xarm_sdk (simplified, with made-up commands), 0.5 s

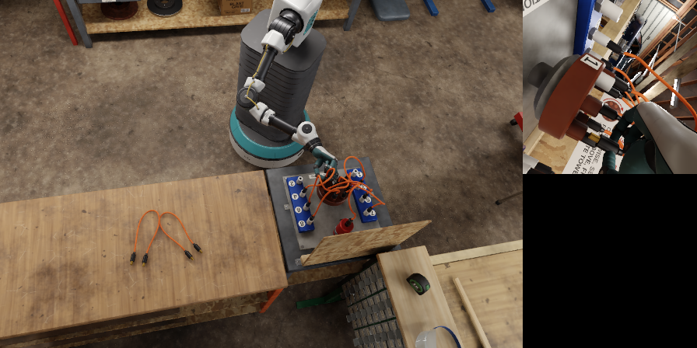R 544 -637 1009, 40 -90 -15, 92 40 4, 2, tips 18 36 105, 18 60 107, 7 45 62, -10 43 56, -22 42 51. Base. Camera 580 -1421 2387, -17 43 -89, 84 54 10
arm.set_servo_cartesian([543.6, -637.0, 1008.6, 163.9, 81.2, 97.8])
arm.set_gripper_position(15)
arm.move_thumb(17.8, 35.9, 104.9)
arm.move_index(18.2, 59.9, 107.0)
arm.move_middle(6.7, 45.1, 62.2)
arm.move_ring(-10.0, 43.3, 55.7)
arm.move_little(-21.7, 41.7, 51.3)
base.move(0.0, 0.0, 0.0)

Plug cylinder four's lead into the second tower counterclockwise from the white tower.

arm.set_servo_cartesian([544.5, -639.0, 1022.4, 123.7, 75.0, 58.3])
arm.set_gripper_position(0)
arm.move_thumb(22.8, 62.6, 87.6)
arm.move_index(26.5, 29.6, 81.2)
arm.move_middle(6.8, 44.3, 62.8)
arm.move_ring(-10.3, 42.7, 55.8)
arm.move_little(-21.1, 40.8, 52.1)
base.move(0.1, -0.1, 0.0)
